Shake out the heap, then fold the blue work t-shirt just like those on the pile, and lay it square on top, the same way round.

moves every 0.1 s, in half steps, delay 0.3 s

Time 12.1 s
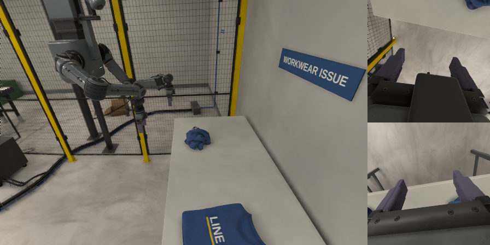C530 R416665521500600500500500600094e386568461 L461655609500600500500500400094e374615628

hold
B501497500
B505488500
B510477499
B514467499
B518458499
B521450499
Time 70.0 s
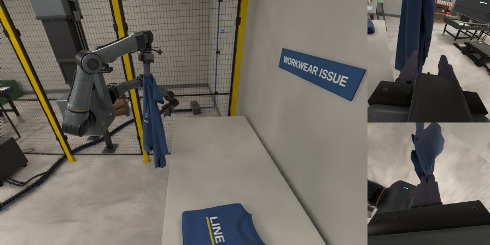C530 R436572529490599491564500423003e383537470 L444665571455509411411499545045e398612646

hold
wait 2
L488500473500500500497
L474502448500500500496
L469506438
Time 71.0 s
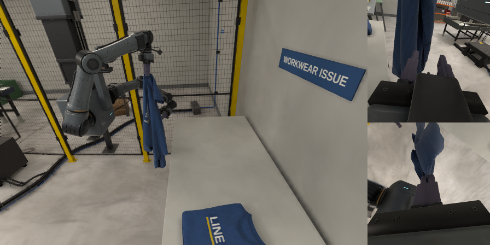C530 R436572529490599491564500423003e383537470 L438666559455509411411499545038e396617647

L495500490
hold
hold
hold
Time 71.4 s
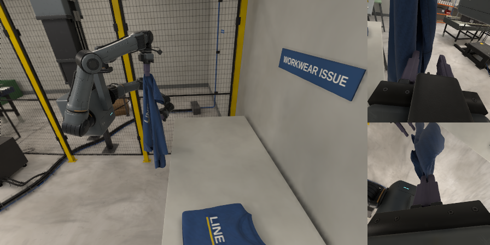C530 R436572529490599491564500423003e383537470 L434666551455509411411499545038e395620647

hold
hold
L493504487
L484508471500500500497
L479508466498500500497e502504496
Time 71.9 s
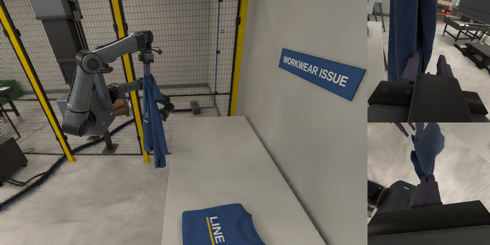C530 R436572529490599491564500423003e383537470 L434666551455509411411499545038e395620648

L481506467
L483506469
L481506467
L481508467
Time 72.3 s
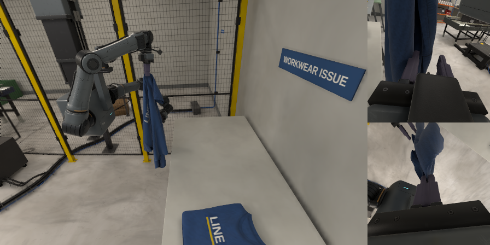C530 R436572529490599491564500423003e383537470 L431667545455509411411500545038e396621647

L482508471
L489504483
L498500494
hold
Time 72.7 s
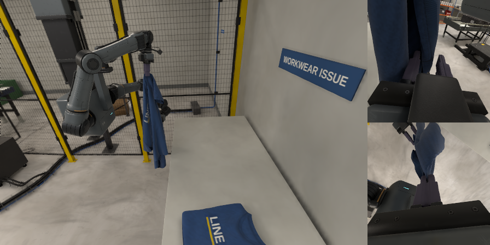C530 R436572529490599491564500423003e383537470 L427669538455508411411500545035e397623646

hold
hold
L500500500500500500465
hold
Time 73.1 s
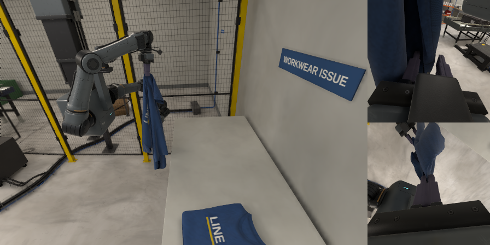C530 R436572529490599491564500423003e383537470 L426669536455508411411500545035e398624646

hold
hold
hold
hold
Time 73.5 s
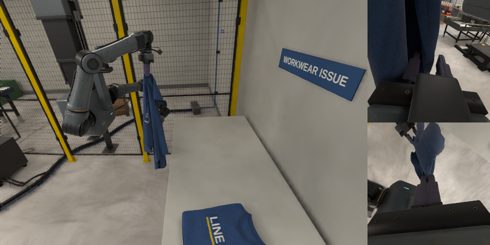C530 R436572529490599491564500423003e383537470 L426669536455508411411500545025e398624646

hold
hold
hold
R500506494500514502500 L503488514508496497500
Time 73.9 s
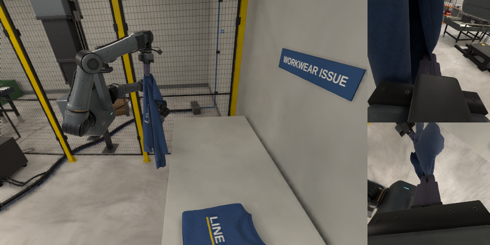C530 R436572529490599491564500423003e383537470 L426669536455508411411500545003e398624646

R499514488500530502500 L506476526514494495500
R499516486500536502500 L507472532516494495500
R501516486500538502500 L508472529516494495500
R501516486498538502500 L508472527515494493500
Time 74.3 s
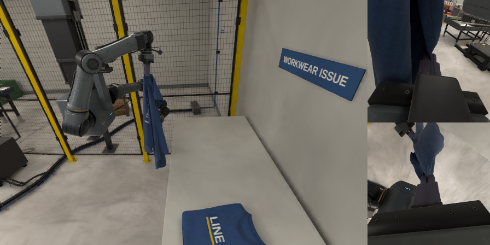C530 R436573528488599492557500418003e382536468 L426667538457513410410499543003e394620648

R499516486498536502500 L506472530515492493500
R499516486500536502500 L506472530518492495500
R501516486500536502500 L506472530516494495500
R501514486500536502500 L508472529516494495500
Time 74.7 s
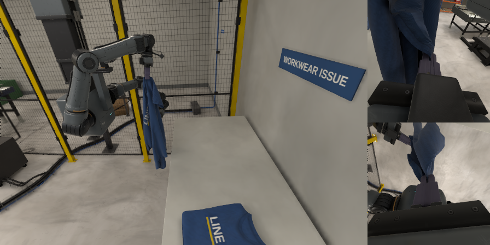C530 R436577525485599495532500405003e380535465 L428661545463525411408499538003e387615652

R499514486500536502500 L508472529516494495500
R501516486500536502500 L506474530516494495500
R501516486498536502500 L508472529515494493500
R501516486498536502500 L509472531515492493500
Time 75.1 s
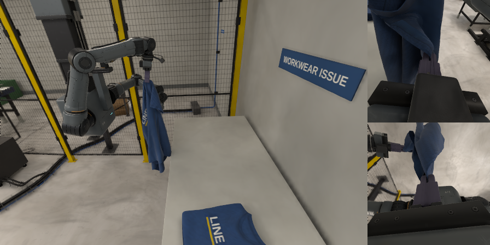C530 R436581521482598500504501400003e378534461 L429655552469538413405498532003e381611654

R501516486500536502500 L509472531516492495500
R501516486500536502500 L506472530516494495500
R501516488500536502500 L508472529516494495500
R501520488502536502500 L509468531518494497500
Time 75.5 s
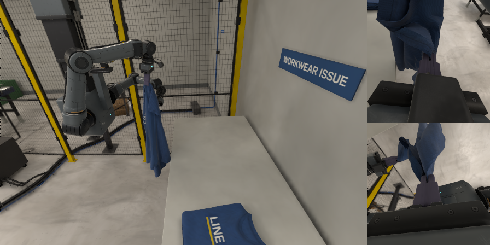C530 R436585518481598505476500403003e377533457 L431649559476550416404499527003e377609656

R501524486504536502500 L509466533520494496500
R501528486504536502500 L511464531520494496500
R503528486504536504500 L511464531520494498500
R503526488504536504500 L511464533520492498500e507470493
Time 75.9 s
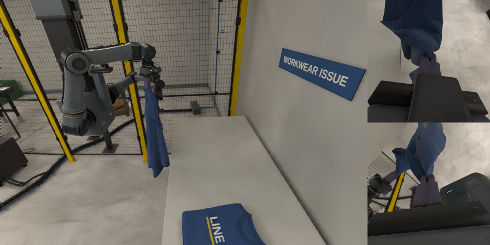C530 R437589515482598511450501414003e377533451 L433642566482561423402499522003e375605656

R503526488504536502500 L511464533520492496500
R501526486504536502500e516512455 L509466535520494496500
R501526486504536502500e526518450 L509466533520494498500e509458489
R503524486502534502500e526518454 L510466529518494499500e499442486
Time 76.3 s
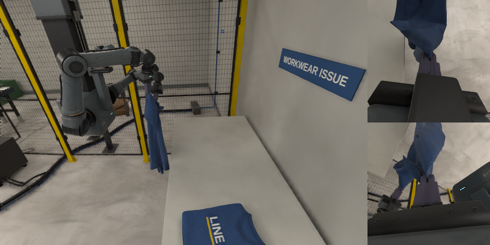C530 R437595512484597520428502431003e378534442 L435634573488572432401498516003e377600655

R503522488502530504500e525520460 L508470527516494499500e489436485
R503524490504530504500e527524458 L506470530518494499500e483432483
R503526488504534502500e528528454 L509466531518494497500e480424478
R503526486502536502500e520526454 L511462533520494496500e478420472
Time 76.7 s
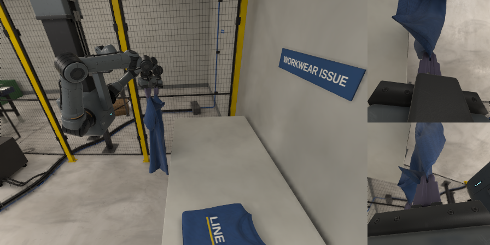C530 R438601509489596526412502453003e384538432 L437626581492581443401498511003e377588652

R503526486504536502500e513524459 L509462535520492496500e477422466
R503526486504536502500e507522461 L509464537520492498500e477426462
R503526484504536504500e505520465 L509464535520494498500e480428455
R503520488502528502500 L508470525516496497500e487446465
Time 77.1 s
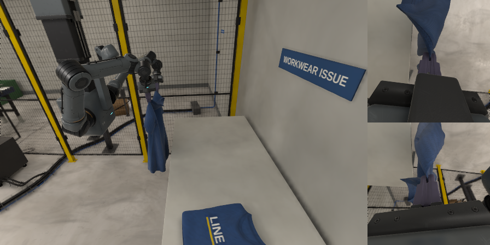C530 R438607506495595531403502478003e389544421 L438619588496589455400499506003e372571646

R502510494 L505486512e493476483
R500502500500502500500 L502498502502498500500
L500500500
hold
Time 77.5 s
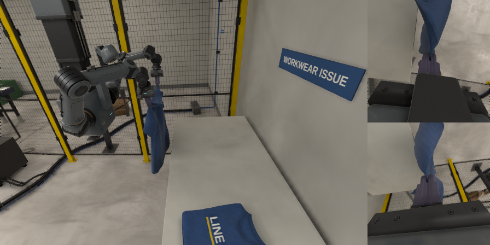C530 R439612504501594534400501501003e389547416 L440612594499594466400500502003e369560639

hold
hold
hold
hold
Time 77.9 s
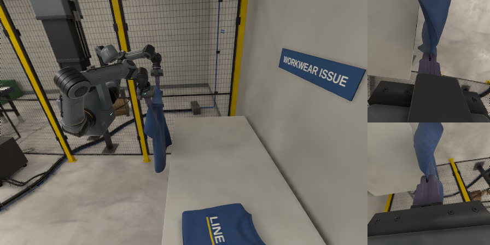C530 R439612504501594534400501501003e389547416 L440612595499594466400500501003e369560639

hold
hold
hold
hold
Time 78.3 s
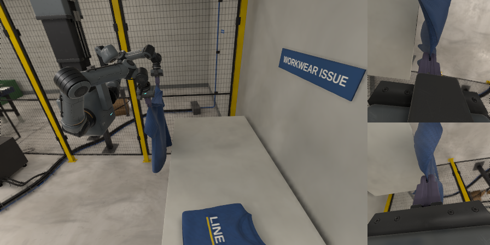C530 R439612504501594534400501500003e389547416 L440612595499594466400500501003e369560639

hold
hold
hold
hold
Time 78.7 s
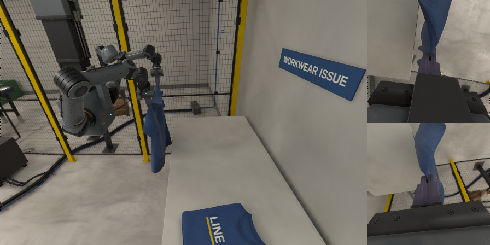C530 R439612504501594534400501500003e389547416 L440612595499594466400500501003e369560639

hold
hold
hold
hold
